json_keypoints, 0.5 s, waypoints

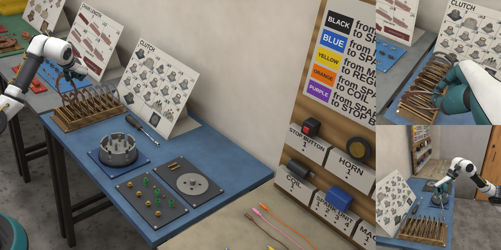R 495 -275 1092, -9 46 -88, 100 2 -10, 0, tips 15 41 124, 17 54 126, 6 45 62, -10 43 56, -22 42 51. Base. Camera -190 -1542 1852, 61 56 -57, 71 -70 7
{"arm": {"points": [506.1, -330.4, 1197.5, 485.2, -275.4, 1092.5, 505.1, -275.1, 1090.6], "thumb": [15.0, 40.5, 123.9], "index": [17.3, 53.6, 125.6], "middle": [6.2, 45.0, 62.5], "ring": [-10.0, 43.2, 55.7], "little": [-21.9, 41.7, 51.0]}, "base": [0.0, 0.0, 0.000]}

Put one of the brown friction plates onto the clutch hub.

{"arm": {"points": [587.8, -327.8, 1184.4, 534.0, -327.5, 1076.7, 551.9, -321.9, 1069.7], "thumb": [16.5, 49.6, 120.8], "index": [17.8, 43.6, 121.4], "middle": [6.2, 45.0, 62.4], "ring": [-10.1, 43.5, 55.4], "little": [-21.5, 41.7, 51.0]}}
